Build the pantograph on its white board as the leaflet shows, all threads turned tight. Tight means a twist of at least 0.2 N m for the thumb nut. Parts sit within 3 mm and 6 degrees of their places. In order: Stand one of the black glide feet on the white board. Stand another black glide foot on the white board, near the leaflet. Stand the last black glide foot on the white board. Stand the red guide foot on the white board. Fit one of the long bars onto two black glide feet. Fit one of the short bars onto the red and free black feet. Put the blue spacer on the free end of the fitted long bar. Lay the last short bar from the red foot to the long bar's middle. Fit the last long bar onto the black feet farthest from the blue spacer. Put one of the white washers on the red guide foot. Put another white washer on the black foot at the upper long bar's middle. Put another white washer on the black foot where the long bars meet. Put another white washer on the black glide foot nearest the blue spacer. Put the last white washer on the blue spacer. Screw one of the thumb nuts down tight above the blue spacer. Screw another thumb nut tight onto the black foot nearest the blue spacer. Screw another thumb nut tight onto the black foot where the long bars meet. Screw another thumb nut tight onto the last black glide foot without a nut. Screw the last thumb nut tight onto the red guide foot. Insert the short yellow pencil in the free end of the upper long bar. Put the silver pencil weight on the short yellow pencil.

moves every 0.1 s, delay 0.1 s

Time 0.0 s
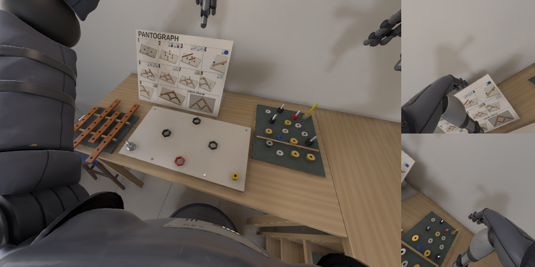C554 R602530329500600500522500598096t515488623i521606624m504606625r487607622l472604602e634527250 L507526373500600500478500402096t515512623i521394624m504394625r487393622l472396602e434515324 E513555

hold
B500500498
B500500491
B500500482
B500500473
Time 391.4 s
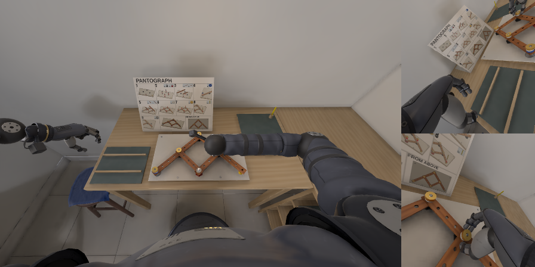C552 R524640334500600499538500593030t515524624i524569625m507569625r490541566l478538559e595587307 L383619327500600500444500417041t515481624i524425625m506425625r490460565l479461559e364547233 E491553

R502500500500459500500t500501500i500501500m500499500
R501499500500458501500t501509499i499497500m500496499r500500499l501500499
R500499499500463501500t500501500i500500501m500499500r500500501l501500500e529477488
R500499499500480501500t501510497i499495499m500495498r500500499l500500499
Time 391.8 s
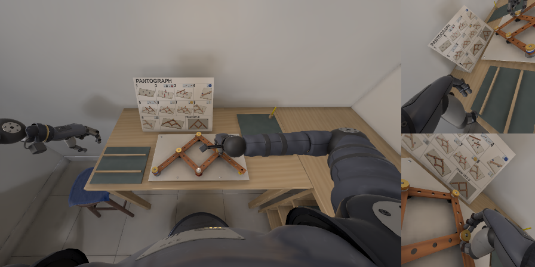C552 R524640334501600500479500598023t515529624i523568625m506567625r490540566l479539559e609576302 L383619327500600500444500417041t515481624i524425625m506425625r490460565l479461559e363547233 E491553

R500499500500494501500t500498500i500499500m500500501r500500501l500500501
hold
Rt500503500i500497500m500498500r499500500
Rt501517495i499491497m499491496r500500497l500500498
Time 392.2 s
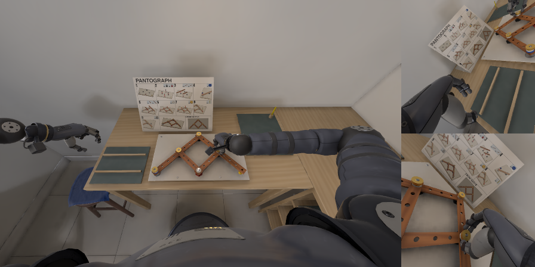C552 R524639333500600500473500596023t515528624i523567625m506567626r490540566l479539560e611575301 L383619327500600500444500417041t515481624i524425625m506425625r490460565l479461559e363547233 E491553

Rt503529489i498485495m499486493l501500497
Rt503528488m499486493r500500497
R500500500500504500500t502520493i499489497m500489496r500500497l501501497
R500500501500516500500r500500497
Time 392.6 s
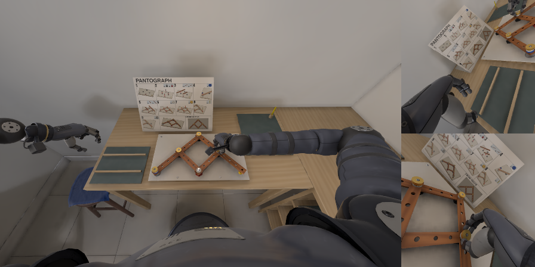C552 R524640333500600500476500597017t515532623i524565625m505565624r490540563l479539556e610576302 L383619327500600500445500417041t515481624i524425625m506425625r490460565l479461559e363547233 E491553

R500500501500527500500t503523492i498487497m500488496r500500497l500500498
R500500500500531499500t505527490i497486496m500487495r500500497l500500498
R500500501500531499500t507529488i497485495m500486494l500500498e473516511
R500500500500531500500t509529488r500501497l500501498
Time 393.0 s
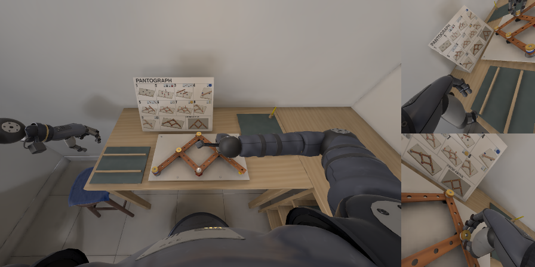C552 R524640334500600500519500598017t510532623i524563625m507564625r490540559l479540553e600583305 L383619327500600500445500417041t515481624i524425625m506425625r490460565l479461559e364547233 E491553

R500500500500531500500t511529488i498487495l500501498
R500500500500531499500t512529488m498485494
R500500500500527499500e476514505
R500500500500515500500t515529487r499501499l500501499
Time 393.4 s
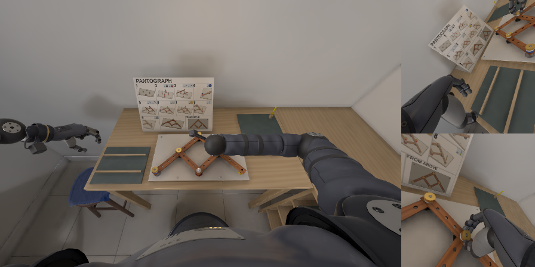C552 R524640334500600500560500580016t508532623i524562625m506565625r490541557l478541552e589591308 L383619327500600500444500417041t515481624i524425625m506425625r490460565l479461559e363547233 E491553

R501500500500505500500
hold
Rt517529487i497487495r500502499
Rt511519493i497491497m500490496r500501500
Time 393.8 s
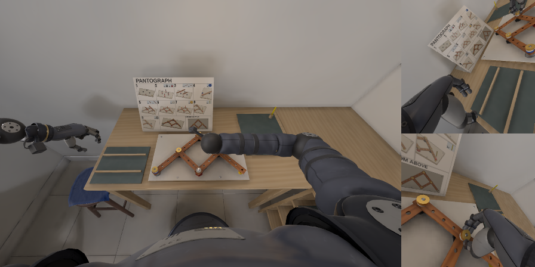C552 R524640334500600500563500578015t510533623i525564625m505563625r490542556l478542551e588591308 L383619327500600500444500417041t515481624i524425625m506425625r490460565l479461559e363547234 E491553

Rt501504499i499497499m500499499r500499500
Rt498499500i500499500m501503501r500499500
R499500501t499498500i500501500m500504501
Rt500497500i500503500m500505500
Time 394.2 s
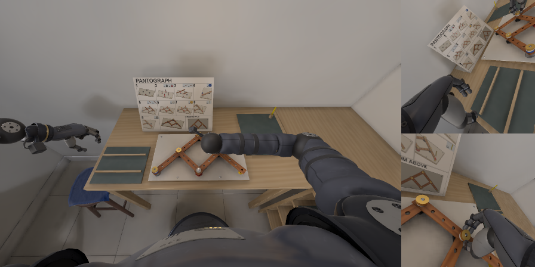C552 R524640334500600500563500578020t508530623i525564625m506566625r490541556l478542551e588591308 L383619327500600500445500417041t515481624i524425625m506425625r490460565l479461559e363547233 E491553

R499500500t500497500i500504500m500504500
Rt501497500
Rt501497500i500501500m501500500r500500502l500499501
Rt504497501i499501500r500500504
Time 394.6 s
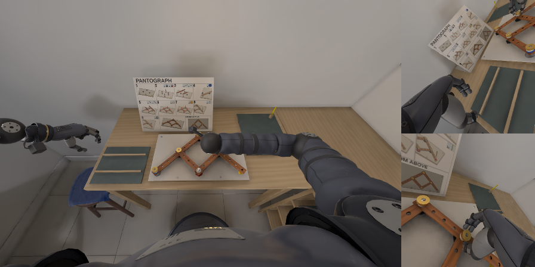C552 R524640334500600500563500578027t509527623i525568625m506569625r490542556l478542551e588591308 L383619327500600500445500417041t515481624i524425625m506425625r490460565l479461559e363547233 E491553

Rt505498501m501500500r500499507l501498505
Rt505498501l501499504
Rr500500504
Rr500500502l501499503
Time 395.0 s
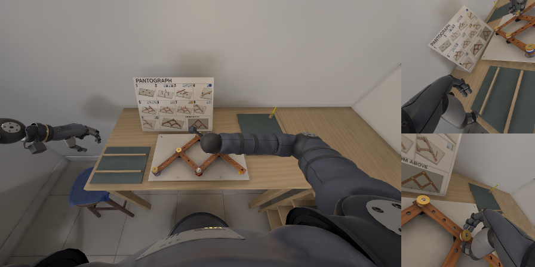C552 R524640334500600500563500578029t514524624i524569625m507569625r490541563l479540555e588591308 L383619327500600500445500417041t515481624i524425625m506425625r490460565l479461559e363547233 E491553

R501498500r500500502
R502492500500499500500r500500502l500499503
R505487501500497500500t501496500i500505500m500504500r500500502e507488504
R514486503500492500500
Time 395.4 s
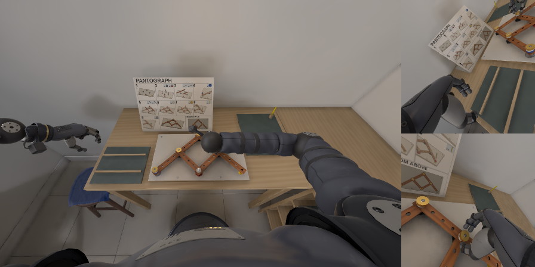C552 R525637334500600500561500579031t514524624i524570625m507570625r490541566l479539559e590589309 L383619327500600500445500417041t515481624i524425625m506425625r490460565l479461559e363547233 E491553

R522488504500487500500
R527493504500484500500
R529497504500483500500
R529498504500483500500
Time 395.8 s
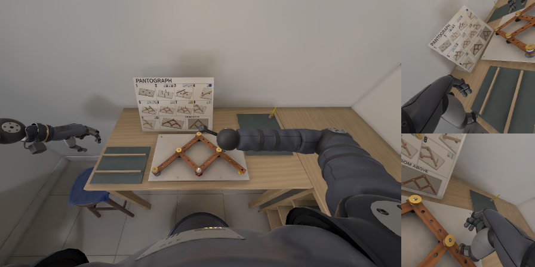C552 R536633336500600500542500591038t515520624i524574625m507573625r490541566l478539559e605580303 L383619327500600500444500417041t515481624i524425625m506425625r490460565l479461559e363547233 E491553

R528499505500483500500
R528500505500482500500
R529500505500482500500
R529499505500483500500
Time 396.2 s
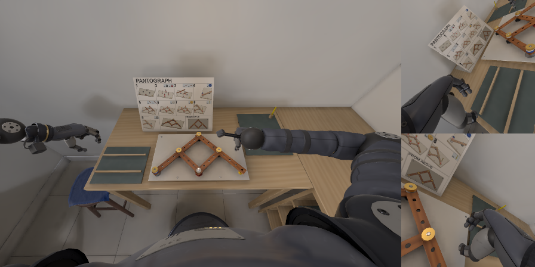C552 R549633338501600500516500599038t515520624i524574625m507573625r490541566l478539559e622571291 L383619327500600500444500417041t515481624i524425625m506425625r490460565l479461559e363547233 E491553

R529499504500483501500
R528500505500483501500
R528500505500483500500
R528500505500483500500
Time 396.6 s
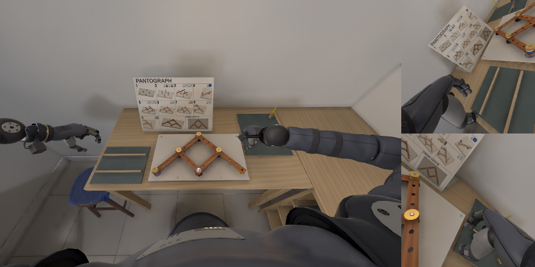C552 R561633340501600500489500599038t515520624i524574625m507573625r490541566l478539559e632561278 L383619327500600500444500417041t515481624i524425625m506425625r490460565l479461559e363547233 E491553

R528500504500482500500
R529500504500482500500
R529500505500483500500
R528500505500483500500
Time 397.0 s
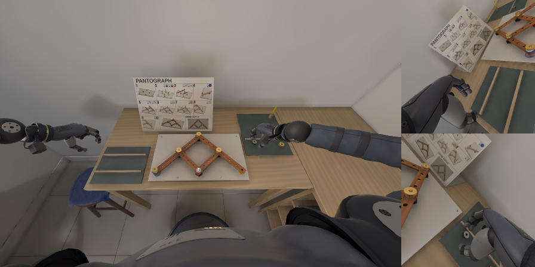C552 R574633342501600499463501593038t515520624i524574625m507573625r490541566l478539559e636554268 L383619327500600500444500417041t515481624i524425625m506425625r490460565l479461559e363547233 E491553

R528500505500482500500
R529500505500482500500
R529500505500482500500
R528500505500482500500
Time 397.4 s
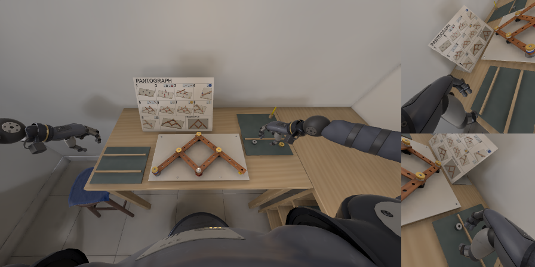C552 R587633345501600500440501580038t515520624i524574625m507573625r490541566l478539559e637551264 L383619327500600500444500417041t515481624i524425625m506425625r490460565l479461559e363547233 E491553

R527500505500482500500
R528500505500482500500
R528500504500482501500
R527501504500482501500
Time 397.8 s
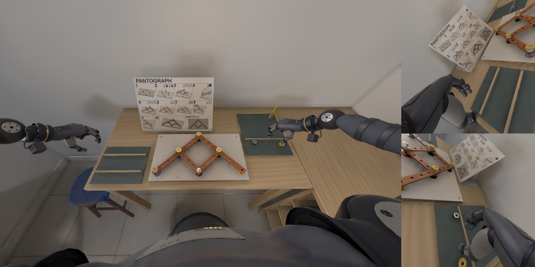C552 R600633347500600500421500561038t515520624i524574625m507573625r490541566l478539559e637552265 L383619327500600500445500417041t515481624i524425625m506425625r490460565l479461559e363547233 E491553

R527503505500482500500
R527507505500483500500
R524511504500485500500
R516514503500490499500e494506515
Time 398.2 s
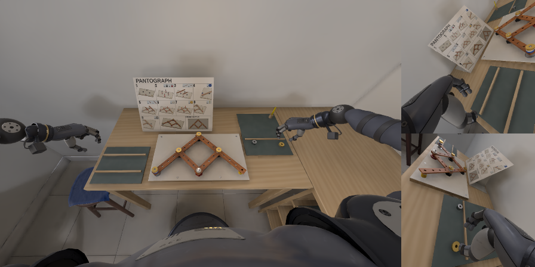C552 R611636349500600500408500539038t515520624i524574625m507573625r490541566l478539559e635556271 L383619327500600500445500417041t515481624i524425625m506425625r490460565l479461559e363547233 E491553

R508515501500495499500
R502510500
R500507499500499500500
R500503500
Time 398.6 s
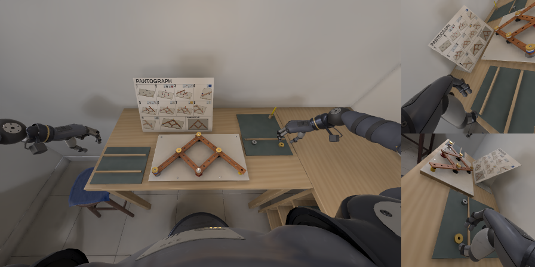C552 R613642349500600500406500535038t515520624i524574625m507573625r490541566l478539559e633558275 L383620327500600500445500417041t515481624i524425625m506425625r490460565l479461559e363547234 E491553

hold
hold
R500500500
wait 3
R500504500500498500500
R500509500500495500500
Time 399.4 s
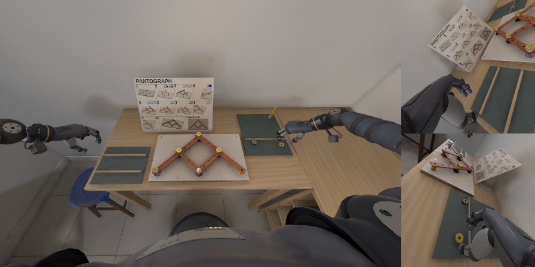C552 R613642349500600500406500534038t515520624i524574625m507573625r490541566l478539559e633559275 L383620327500600500444500417041t515481624i524425625m506425625r490460565l479461559e363547234 E491553

R500515501500494500500
R499520501500494500500
R499518500
R500512500
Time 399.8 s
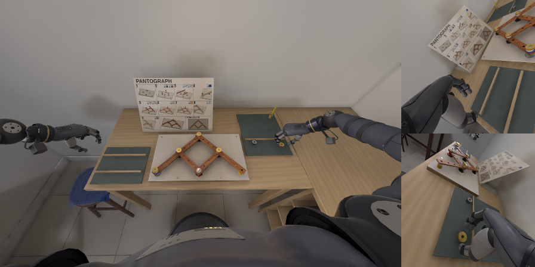C552 R613649350500600500403500526038t515520624i524574625m507573625r490541566l478539559e630563279 L383620327500600500444500417041t515481624i524425625m506425625r490460565l479461559e363547233 E491553

R501506499
R500503500
hold
R500501500
